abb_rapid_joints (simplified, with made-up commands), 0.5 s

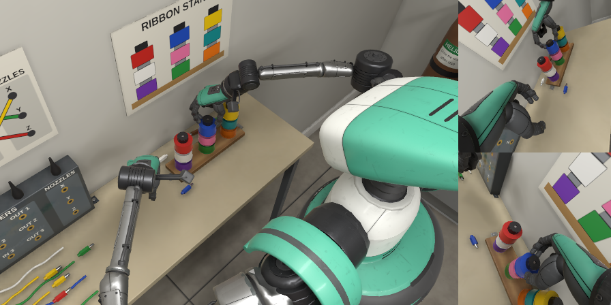R joints 75 44 -82 98 62 -55 26, 539 -94 161, -1 -1 -100, 85 53 -1, 39, tips 15 20 124, 24 74 125, 6 74 125, -10 40 61, -22 40 56. L joints 64 70 -69 119 74 -53 9, 452 184 188, 1 0 -100, -76 65 -1, 47, tips 15 -16 124, 24 -77 125, 6 -78 126, -10 -41 66, -21 -39 59. Torso joints 363. Base. Camera -37 484 1081, 39 -46 -80, -71 -70 7
T_ROB_R: MoveAbsJ [74.8,44.3,-81.7,98.0,62.1,-54.7,26.3], v10, fine, tool0;
T_ROB_R: g_MoveTo 39.5;
T_ROB_R: Set_thumb [15.1,19.7,124.4];
T_ROB_R: Set_index [23.6,74.1,125.2];
T_ROB_R: Set_middle [6.4,74.2,124.9];
T_ROB_R: Set_ring [-10.0,40.2,61.4];
T_ROB_R: Set_little [-21.6,39.7,55.9];
T_ROB_L: MoveAbsJ [64.3,69.6,-69.3,118.6,74.0,-52.8,8.9], v10, fine, tool0;
T_ROB_L: g_MoveTo 46.7;
T_ROB_L: Set_thumb [14.9,-15.7,124.3];
T_ROB_L: Set_index [23.5,-77.2,125.1];
T_ROB_L: Set_middle [6.5,-77.7,125.5];
T_ROB_L: Set_ring [-9.6,-40.5,66.0];
T_ROB_L: Set_little [-21.3,-39.3,59.2];
Set_torso [362.5];
Set_base [0.0,0.0,0.0];

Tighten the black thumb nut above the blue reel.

T_ROB_R: MoveAbsJ [73.3,34.7,-73.9,71.7,104.4,-68.2,-57.1], v300, fine, tool0;
T_ROB_R: g_MoveTo 30.4;
T_ROB_R: Set_thumb [14.9,24.0,124.4];
T_ROB_R: Set_index [23.6,69.4,125.2];
T_ROB_R: Set_middle [6.4,70.7,124.9];
T_ROB_R: Set_ring [-10.0,40.3,66.4];
T_ROB_R: Set_little [-20.9,39.0,59.7];
T_ROB_L: MoveAbsJ [64.3,69.6,-69.2,118.6,74.1,-52.8,8.8], v10, fine, tool0;
T_ROB_L: g_MoveTo 46.5;
T_ROB_L: Set_thumb [15.6,-15.7,124.5];
T_ROB_L: Set_index [23.5,-77.1,125.1];
T_ROB_L: Set_middle [6.5,-77.1,125.2];
T_ROB_L: Set_ring [-9.7,-40.6,66.2];
T_ROB_L: Set_little [-21.0,-39.0,58.9];
